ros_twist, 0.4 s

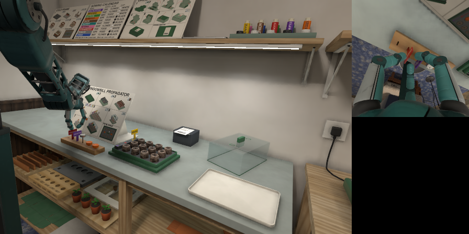R -135 525 95, 0 0 -100, 92 -39 0, 24, tips 0 -20 152, 17 10 152, -17 10 152. Base. Camera 475 -395 421, -9 97 -24, 99 11 7

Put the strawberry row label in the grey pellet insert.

twist: {linear: {x: -0.007, y: -0.003, z: -0.047}, angular: {x: -0.02, y: 0.01, z: 0.02}}
gripper: {position: 0.013}
thumb: {thumb_x: 0.000, thumb_y: 0.011, thumb_z: 0.000}
index: {index_x: -0.011, index_y: -0.008, index_z: 0.000}
middle: {middle_x: 0.011, middle_y: -0.008, middle_z: 0.000}
cmd_vel: {linear: {x: 0.000, y: 0.000}, angular: {z: 0.000}}
